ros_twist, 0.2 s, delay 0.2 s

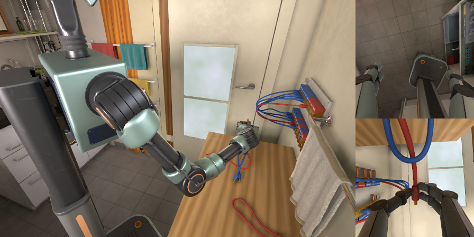R 721 -226 1001, 83 47 -31, -50 87 0, 10, tips 0 -13 144, 12 14 146, -12 15 146. L 273 255 800, 0 0 -100, 25 -97 0, 126, tips 0 75 145, 12 -74 147, -12 -74 147. Base. Camera -68 -616 1523, 54 67 -51, 77 -63 -2

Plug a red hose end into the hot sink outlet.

right_twist: {linear: {x: -0.004, y: -0.003, z: 0.133}, angular: {x: 0.11, y: -0.19, z: 0.00}}
right_gripper: {position: 0.000}
right_thumb: {thumb_x: 0.000, thumb_y: 0.025, thumb_z: -0.023}
right_index: {index_x: 0.000, index_y: -0.015, index_z: -0.010}
right_middle: {middle_x: 0.000, middle_y: -0.022, middle_z: -0.012}
left_twist: {linear: {x: 0.000, y: 0.000, z: 0.000}, angular: {x: 0.00, y: 0.00, z: 0.00}}
left_gripper: {position: 0.126}
left_thumb: {thumb_x: 0.000, thumb_y: 0.000, thumb_z: 0.000}
left_index: {index_x: 0.000, index_y: 0.000, index_z: 0.000}
left_middle: {middle_x: 0.000, middle_y: 0.000, middle_z: 0.000}
cmd_vel: {linear: {x: 0.000, y: 0.000}, angular: {z: 0.00}}
